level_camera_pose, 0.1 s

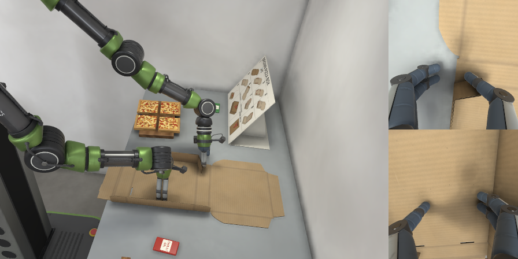R -24 989 821, 4 100 -1, -8 -1 -100, 90, tips 0 -54 146, 12 52 147, -12 53 146. L 136 978 978, 14 99 7, -8 8 -99, 45, tips 0 30 143, 12 -32 144, -12 -32 144. Base. Camera 1828, 6 64 76, 100 -9 0
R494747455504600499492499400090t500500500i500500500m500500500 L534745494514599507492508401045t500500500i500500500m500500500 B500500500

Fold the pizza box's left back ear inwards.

R494750455505600501493502400075t500503500i500499500m500489503 L529747491513599498492499400045t500501499i500500499m500500499
